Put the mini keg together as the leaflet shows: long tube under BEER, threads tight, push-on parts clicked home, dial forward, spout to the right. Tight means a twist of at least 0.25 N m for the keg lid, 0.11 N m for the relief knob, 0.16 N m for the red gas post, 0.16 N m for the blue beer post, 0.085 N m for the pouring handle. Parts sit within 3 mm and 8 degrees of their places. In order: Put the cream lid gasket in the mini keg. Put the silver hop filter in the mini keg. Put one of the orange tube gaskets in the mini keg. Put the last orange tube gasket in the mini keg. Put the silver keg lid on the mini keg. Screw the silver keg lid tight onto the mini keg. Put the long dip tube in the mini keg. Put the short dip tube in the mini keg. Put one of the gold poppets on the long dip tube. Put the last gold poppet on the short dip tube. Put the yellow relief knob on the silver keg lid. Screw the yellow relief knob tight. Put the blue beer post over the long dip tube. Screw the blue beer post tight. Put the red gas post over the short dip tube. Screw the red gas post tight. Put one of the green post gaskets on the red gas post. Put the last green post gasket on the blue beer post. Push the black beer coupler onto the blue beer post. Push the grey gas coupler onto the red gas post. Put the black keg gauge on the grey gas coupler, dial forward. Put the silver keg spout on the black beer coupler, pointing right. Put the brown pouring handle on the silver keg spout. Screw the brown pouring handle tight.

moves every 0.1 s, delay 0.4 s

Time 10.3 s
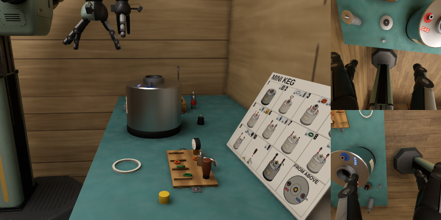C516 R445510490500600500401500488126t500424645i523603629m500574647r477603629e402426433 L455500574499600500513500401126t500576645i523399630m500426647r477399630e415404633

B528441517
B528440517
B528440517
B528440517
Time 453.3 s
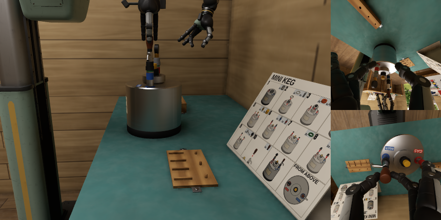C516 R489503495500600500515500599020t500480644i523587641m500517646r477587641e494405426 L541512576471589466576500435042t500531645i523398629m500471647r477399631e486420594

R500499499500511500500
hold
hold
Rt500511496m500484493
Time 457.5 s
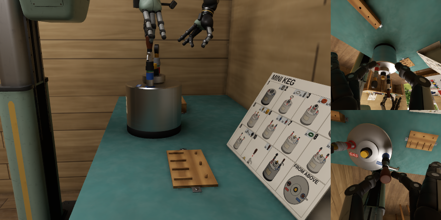C516 R489503494500600500532500405024t500478645i523598633m500519647r477603629e487392430 L541512576471589466576500435042t500531645i523398629m500471647r477399631e486420594

R498499500500549500500t500518493i500495504m500475488r500494505e504506497
R498499500500550500500t500518493i500494505m500473487r500494505
R498499500500549500500i500493505r500494505
R498499500500550500500r500493505e504507498
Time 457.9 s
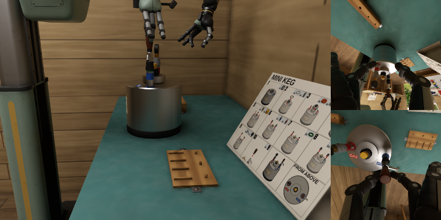C516 R489503494500600500502500400020t500479645i523598633m500517646r477600632e488393429 L541512575471589466576500435042t500531645i523398629m500471647r477399631e486420594

R498499500500550500500
R499499500499550500500
R499499501499550500500i500503498r500495503e504506500
R499499501500549500500
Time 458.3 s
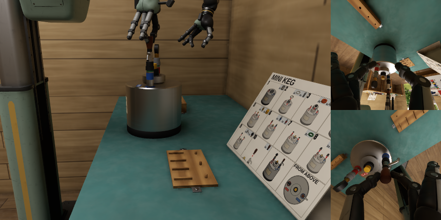C516 R489503494500600500439500420019t500480644i523591639m500517646r477594637e489396428 L542512575471589466576500435042t500531645i523398629m500471647r477399631e486420594

R499499501500550500500r500495503e503506498
R499499501500550500500
R500500501500550500500
R500500501500550500500r500498501e503506501
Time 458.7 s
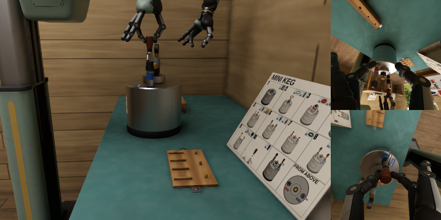C516 R489503494500600500401500484019t500480644i523585643m500517646r477588641e491399427 L541512575471589466576500435042t500531645i523398629m500471647r477399631e486420594

R500499501499550500500
R500499501499550500500
R501500501500551500500r500498501
R501499500500547500500e502505499
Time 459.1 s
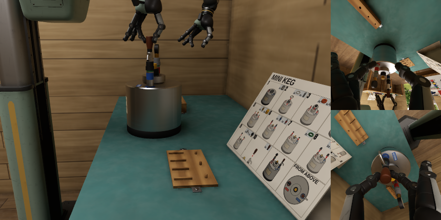C516 R489503494500600500424500564019t500480644i523586642m500517646r477584643e492401427 L541512575471589466576500435042t500531645i523398629m500471647r477399631e486420594

R501499500500529500500
R501500500500510499500
hold
hold
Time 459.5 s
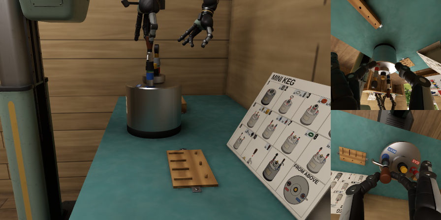C516 R489503495500600500488500599019t500480644i523586642m500517646r477582644e493404426 L541512575471589466576500435042t500531645i523398629m500471647r477399631e487420594

R500499500500514500500
R500499500500526500500
R500500500500519500500
R500499500500508500500
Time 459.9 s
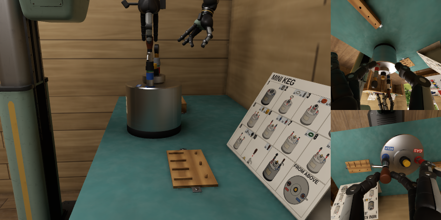C516 R489503495500600500496500600019t500480644i523586642m500517646r477582644e493404426 L541512575471589466576500435042t500531645i523398629m500471647r477399631e487420594

hold
hold
Rt500513495i500502499m500480491r500499500
Rt500505499i500501500m500493498
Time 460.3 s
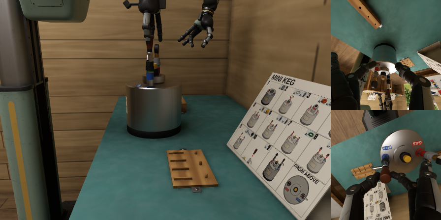C516 R489503495500600500522500598019t500480644i523586642m500517646r477582644e494405426 L542512575471589466576500435042t500531645i523398629m500471647r477399631e487420594

Rt500499500m500501500r500501500
Rr500501500
Rm500501500
Rt500500499i500501500
Rt500498500i500502499m500503500r500501499
Rt500493500i500507495m500508500r500508495
Rt500490500i500509494m500509500r500512493
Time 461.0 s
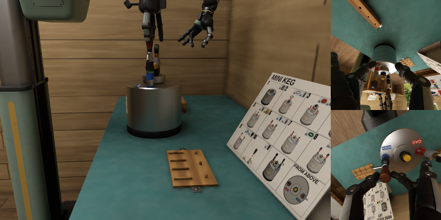C516 R489503495500600500523500597024t500477645i523585642m500518647r477582644e494405426 L542512575471589466576500435042t500531645i523398629m500471647r477399631e486420594

Rt500492500i500508494r500513491
Rt500497500i500508493r500511492
R499500499t500501500r500508493
Rr500509492
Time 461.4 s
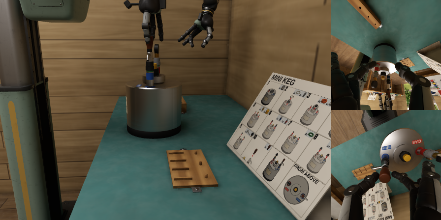C516 R489503495500600500523500597037t500471645i523592638m500526647r477591639e494405426 L541512576471589466576500435042t500531645i523398629m500471647r477399631e486420594

Ri500505496
Rr500507494
Rr500504496
R499498499i500504497r500504496
